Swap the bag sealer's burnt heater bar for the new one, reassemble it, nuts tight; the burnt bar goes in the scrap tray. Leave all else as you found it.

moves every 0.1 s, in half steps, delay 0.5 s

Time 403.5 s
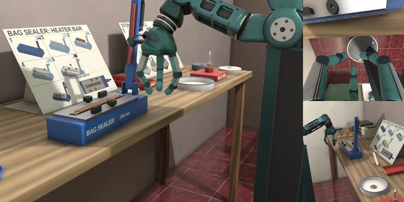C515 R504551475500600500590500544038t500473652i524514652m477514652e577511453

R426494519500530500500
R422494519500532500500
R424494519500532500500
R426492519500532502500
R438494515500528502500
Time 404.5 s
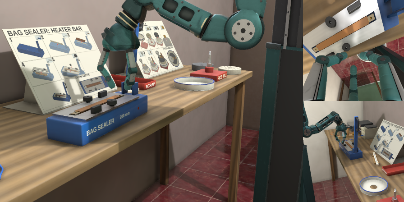C515 R477549482500600500600500506038t500473652i524514652m477514652e556512463

hold
hold
hold
R500514498502506500500
R497530494502510500500
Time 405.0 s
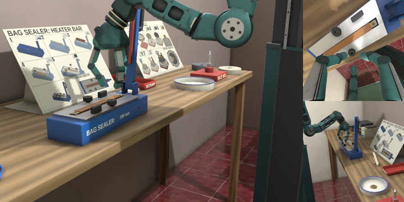C515 R473549483500600499600500499038t500473652i524514652m477514652e550511464

R497546492500512500500
R497552492500512502500t500503500i499499500m501499500
R497546496t500508500i494496500m506496500
R500532498t500503500i498499500m502499500
R500516500t500507497i490495496m510495496
Rt500516492i480488489m520488489
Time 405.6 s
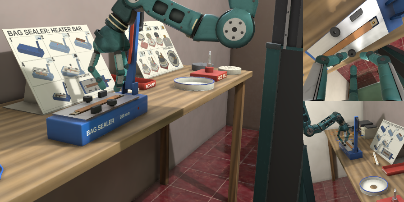C515 R472552483500600500600500496038t500473652i524514652m477514652e551511464

Rt500525486i470483480m530483480
Rt500519491i478487487m521488488
Rt500519490i478487486m521488487
Rt500522488i475485483m524486484
Rt500524486i472484480m527484480
